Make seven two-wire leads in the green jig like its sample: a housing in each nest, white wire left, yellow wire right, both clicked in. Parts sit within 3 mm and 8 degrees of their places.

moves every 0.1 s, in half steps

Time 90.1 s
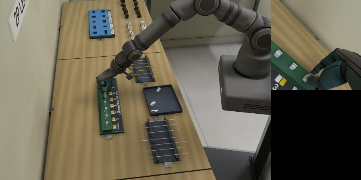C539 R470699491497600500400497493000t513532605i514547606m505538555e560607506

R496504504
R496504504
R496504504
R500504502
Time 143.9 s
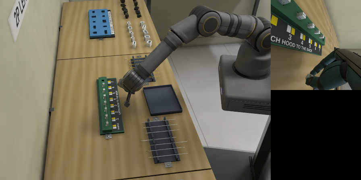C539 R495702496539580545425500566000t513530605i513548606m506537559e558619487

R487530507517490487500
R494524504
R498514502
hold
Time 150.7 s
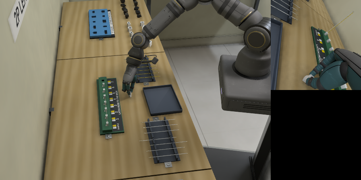C539 R494704499500600500449500414000t513530604i514546605m506537561e567612537

hold
Rm500500497
hold
hold
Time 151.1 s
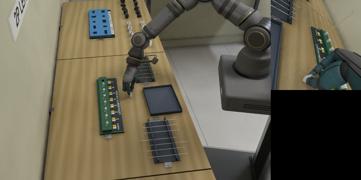C539 R494704499500600500449500414000t513530604i514546606m506537558e567612537

R500484500t500507499i501493498m500500499
R498466502t500507498m500500498
R489448507500508500500i501492497
R477442516498520500500t501507498m500500498
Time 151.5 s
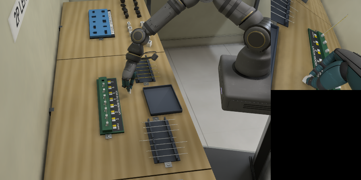C539 R494700499500600500449500414000t513530604i514546606m506537556e568609536

R453458534498544500500
R430478553496566502500
R410496567498584502500
R404506573498592504500
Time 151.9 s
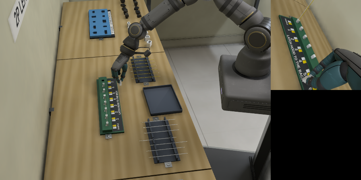C539 R484695507500600499424499436000t513530605i514545606m506537555e568607533

R404510573498594504500
R408512569498588504500
R426510552500568506500
R449510534500546504500
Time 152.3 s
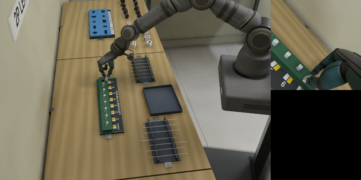C539 R467697519497600498401497485000t513530605i514545606m506537555e561610523

R472508518
R489506509500510502500
R498502504
hold
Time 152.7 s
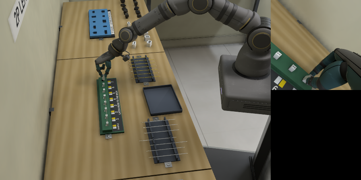C539 R465698520496600498400496492000t513530605i514545606m506537555e560612520

R500498500502500500500
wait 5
R502500502
hold
R502500502
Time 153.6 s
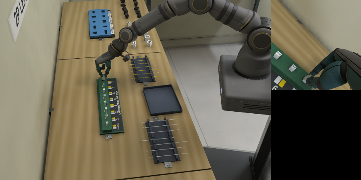C539 R465698521496600499400496492000t513530605i514545606m506537555e560612519

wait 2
R498502502500502500500
R496502502500504498500
R496504502
R496504502
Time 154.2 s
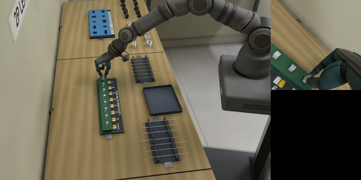C539 R465699521497600499400497493000t513530605i514545606m506537555e559613518

R498506502
R498506502t502508498i501494498
hold
R500502502
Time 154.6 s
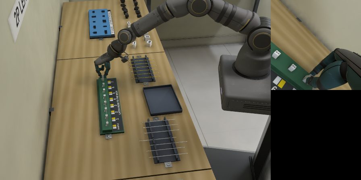C539 R464700521497600499400497493000t513530605i514546606m506537555e559614518

R502504500
R502506500
hold
hold
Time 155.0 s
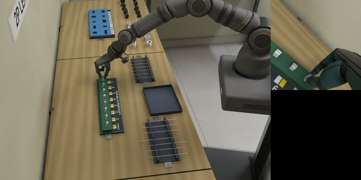C539 R464701521497600499400497493000t514531605i514546606m506537555e558614518

hold
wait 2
R500502502
R500506502t500505498i501494498
R500510502t500502499i500498499
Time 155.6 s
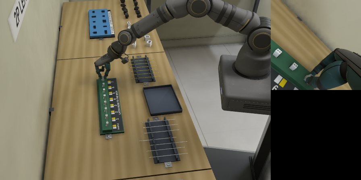C539 R464701521497600499400497493000t513530605i514546606m506537555e558615518

R500510500t500499500i500501500
Rt500499500i500501500
Rt500498500i500502500
Rt501498500i500502500
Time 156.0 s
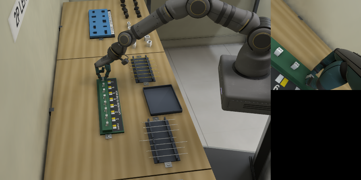C539 R464702521497600499400497493001t513528605i513548606m506537555e558615519

Rt500495500i499507500m500500501
Rm500499503
Rm500498504
hold
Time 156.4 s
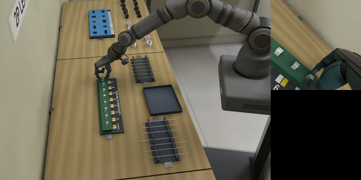C539 R464702521497600499400497493008t513524605i513554606m506535559e558615519

Rm500500502
Rm500500502
R500498502
R500488502m500500502
R502476502t499500500
R502450500m499501501
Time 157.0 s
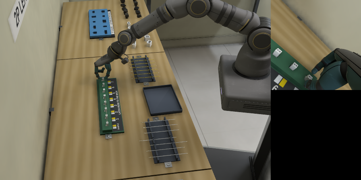C539 R464701521497600499400497493009t513524605i513555606m506535561e558614519

R502428500
R500408500
R500400500m500501501
R500400500
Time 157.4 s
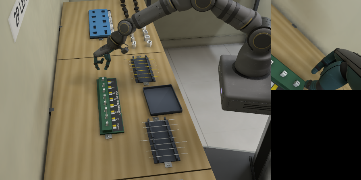C539 R464689521497600499400497493009t512524605i513555606m505536562e562607517

R500406502
R500426502
R500448500
hold
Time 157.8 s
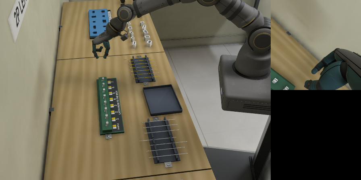C539 R464674521497600499400497493009t512524605i513555606m505537563e565602515

hold
R500496502
hold
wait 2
B500499500
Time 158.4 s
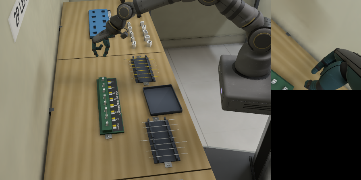C539 R464672521497600499400497493009t512524605i513555606m505537563e565601515

B502492500
R500500502498500500500 B506478500
R500500506 B511463500
B515451500
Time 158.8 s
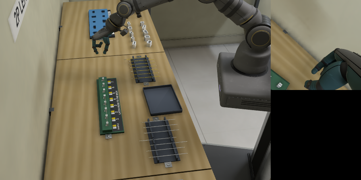C539 R463672529497600499400497493009t512524605i513555606m505537563e564601524

B516446500
B515447500
B513454500
B511465500
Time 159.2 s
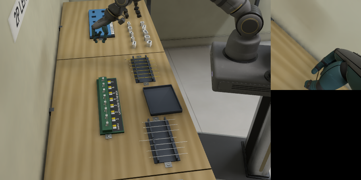C539 R460672552497600498400497493009t512524605i513555606m505537563e561601546

B506480500
hold
hold
hold
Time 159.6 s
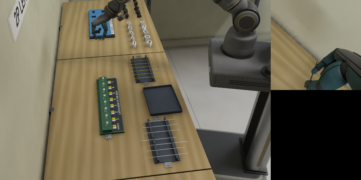C539 R459672557497600498400497493009t512524605i513555606m505537563e560601551

hold
hold
hold
hold
R500504500
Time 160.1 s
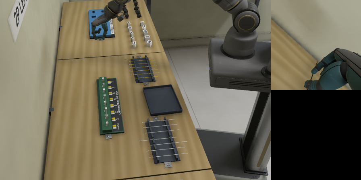C539 R459672557497600498400497493009t512524605i513555606m505537563e560601551

R500516502e500518500
R500536502e500536500
R500552502e500550500
R500562500e498554502
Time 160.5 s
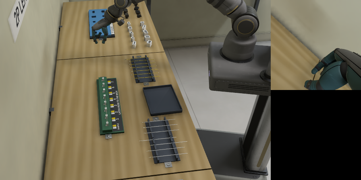C539 R459678557497600498400497493009t512524605i513555606m505537563e560606551

R502558500e498552502
R502552500e500550500
R500540502e502548498
R500524500e502536498
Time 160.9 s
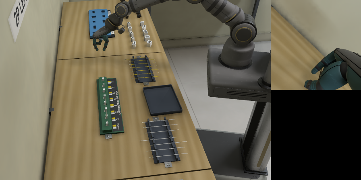C539 R459688557497600498400497493009t512524605i513555606m505537563e560615551

hold
hold
hold
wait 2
Ri500501500
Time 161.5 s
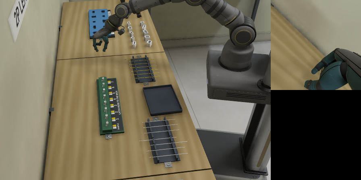C539 R459688556497600498400497493009t512524605i513555606m505537563e560617551

Rt500493501i500509501
Rt500481502i499521501
Rt500471500i500529499
Rt501473497i501524496
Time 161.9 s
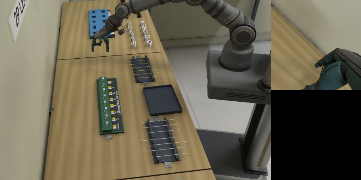C539 R459688556497600498400497493036t512507607i512575607m505537563e560617551

Ri501514497
hold
hold
Rt500498500
R504500496500498500500t500508500i500495501
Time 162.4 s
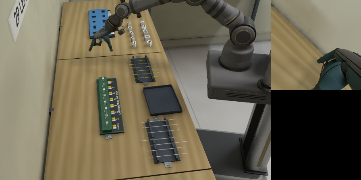C539 R459688556497600498400497493061t513490603i513589604m505537563e560617551

R511502485500492500500t500513496i500490499
R525504466498482500500t500515490i500489495
R543506439498470500500t500513487i500488488
R561510417498460498500t500511491i500489489
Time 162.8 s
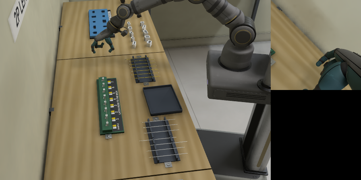C539 R463689551497600498401497485036t514507595i513574599m505537563e562615552

R570510399498452498500t500511495i500490492
R575512394496448498500t501510498i501490497
R577512392496446498500t501512499i501491499
R577512390496446496500i502488500
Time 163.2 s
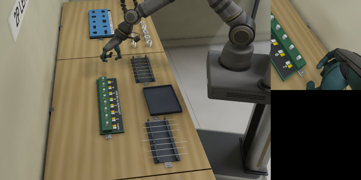C539 R473691536499600496408497460019t514518591i514563592m505537563e567610554

R577512390498446496500i501495500
R575512390498446496500i500495500
R575512390496446496500t500497500i500499499
R575514390496448496500i501495499m500500498
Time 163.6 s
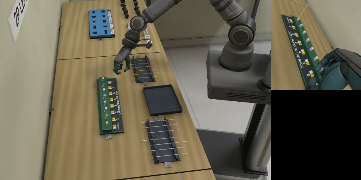C539 R486693516502600496425498433008t514525590i515555592m505537563e569608554

R577514390498448496500t500499500i500498500m500500499
R577512390498448496500t500502500i500501500
R577512390498446496500t500503499i500499499
R577512390498446496500t500501500i500500501m500500501
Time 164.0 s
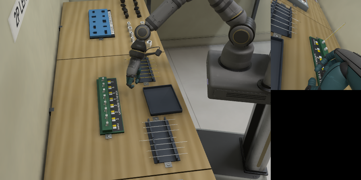C539 R501696495506600496453499412008t514524590i515553591m505537562e568609552

R575514390498446496500i500499500
R575512390500448496500t500503499i500497499m500500499
R575512390500448496500t501500500i500499500m500500501
R575512392500448496500t500502499i500498499m500500499
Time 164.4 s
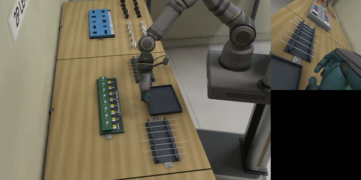C539 R514698476509600498483500401005t515526590i515551591m505536562e564612545

R573512395500450496500t500500501i500501501m500500501
R563510409500456496500
R548506430500466498500
R532504456498478500500
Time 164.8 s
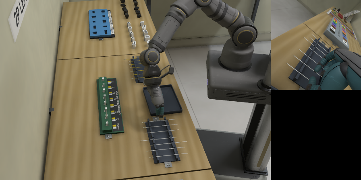C539 R525700459511599502510501401006t515526591i515552592m505536562e560617536

hold
R506500494
R500498500500500500500
hold
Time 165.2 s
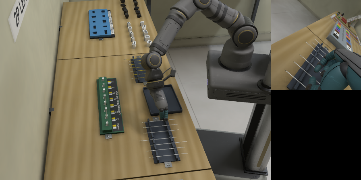C539 R527700456511599502515500401006t515526591i515552592m505536562e559618535

hold
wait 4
R500498504
hold
hold
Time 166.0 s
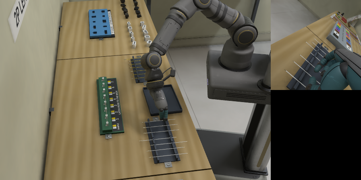C539 R527700457511599502514500401006t515526591i515552592m505536562e559618535

hold
R500508506
R499520510
R499536516
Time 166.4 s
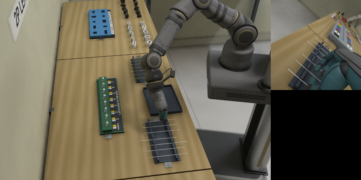C539 R527702457511599502514500401006t515526591i515552592m505536562e559618535

R501544518t500503500i500497500
R501538514t500505500i500495500
R501526508i500495500
R500512504t500503500i501495500
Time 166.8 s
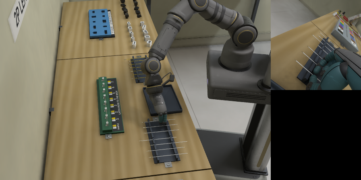C539 R527708459511599502515500401000t515530591i515548592m505536562e557621536

Rt500503500i501495500
Rt500503500i501495500
Rt500504500
Rt500504500i500500499
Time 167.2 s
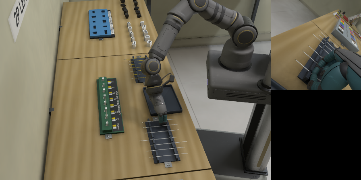C539 R527709459511599502515500401000t515533591i516543592m505536562e557622536

Rt500500499i500498498
Rt500502498i500496497m500500499
Ri501495498m500500497
hold
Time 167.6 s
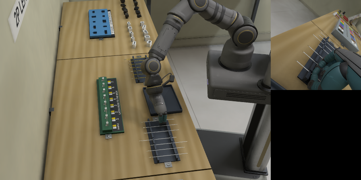C539 R527709459511599502514500401000t515534590i516542591m505537561e557622536

R500498502m500500497
R500490502m500500497
R500478502
R500470502t500503498m500500497
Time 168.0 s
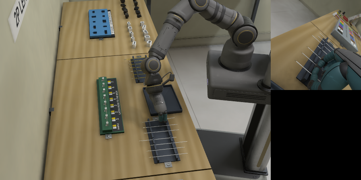C539 R527707459511599502515500401000t515533590i517542591m505537557e557621536

R500468502
R500476502i500497498m500501498
Ri500496498
hold
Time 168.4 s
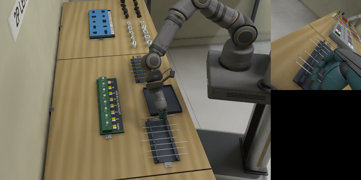C539 R527703459511599502514500401000t514533590i516542591m505537555e559619537

Rt501504498
hold
hold
R500488502m500500501
R500474502500500498500m500499502
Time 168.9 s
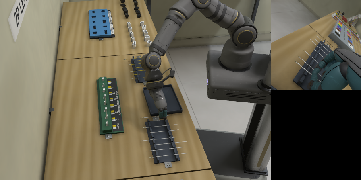C539 R527702459511599502515500401000t514533590i516541591m505537555e559619537

R494452504500504494500
R486440505501512486500m500500502
R471442508502528472500
R457454511502542456500
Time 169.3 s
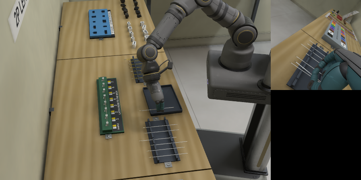C539 R524693460521598501505500400000t514533590i516541591m505537557e560616537

R445466516498554446500
R438472517493560439500
R436478521487562437500
R438480521483564438500
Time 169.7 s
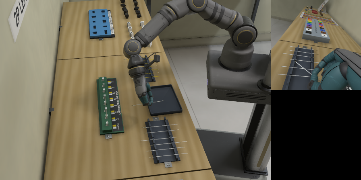C539 R515688462552584484470500405000t514533590i516541591m505537557e556622538

R440480523477564440500
R440480523470564443500
R442482525464564445500
R444482526460564449500
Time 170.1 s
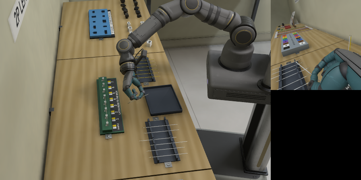C539 R505684465564557449437501422000t514533590i516541591m505537557e553628545

R446482524456564452500
R446482524451564458500e501528568
R446484520449564462500e502542574
R443486515446564468500e500562574
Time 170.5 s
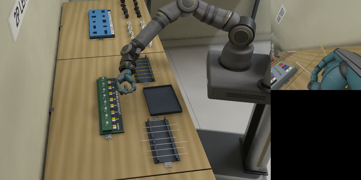C539 R495680467548523415413502451000t514533590i516541591m505537557e553634557

R432490503444562473500
R421494490447558480500
R418500477459546485500
R422504472471532490500
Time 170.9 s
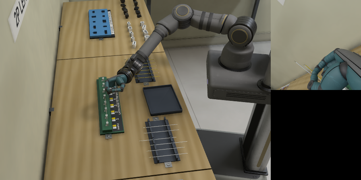C539 R481678465519492402402503480000t514533590i516541591m505537557e551650564

R440506471
R460506477
hold
R492500495
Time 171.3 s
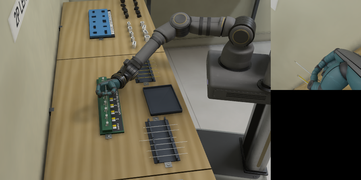C539 R474679461515487402401503485000t514533590i516541591m505537557e549656557

hold
R500498500500502500500
hold
hold
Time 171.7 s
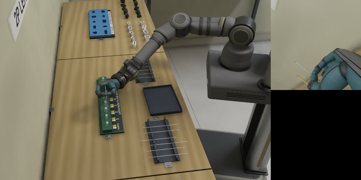C539 R474679461514487402401503486000t514533590i516541591m505537557e549657557

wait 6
R498502496
R495506492
R495508492498500500500
R496508496
